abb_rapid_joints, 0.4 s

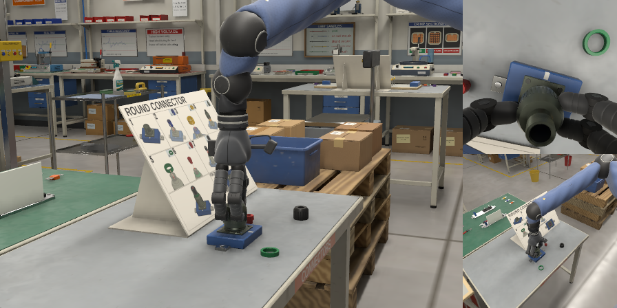R joints 113 16 -114 106 -67 17 68, 704 36 899, -1 1 -100, -36 93 1, 37, tips 0 -32 159, 15 28 160, -15 28 160. Torso joints 597. Camera 80 1022 1246, 53 -83 -19, -84 -54 -2
MoveAbsJ [113.2,15.6,-114.3,105.8,-66.7,17.0,68.0], vmax, fine, tool0;
g_MoveTo 37.5;
Set_thumb [0.0,-31.9,158.6];
Set_index [15.2,28.3,160.2];
Set_middle [-15.2,27.9,160.2];
Set_torso [596.6];

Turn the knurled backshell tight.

MoveAbsJ [110.7,16.4,-110.8,105.2,-70.5,15.7,109.5], vmax, fine, tool0;
g_MoveTo 22.7;
Set_thumb [0.0,-13.0,150.1];
Set_index [15.2,10.8,152.5];
Set_middle [-15.2,9.4,152.0];
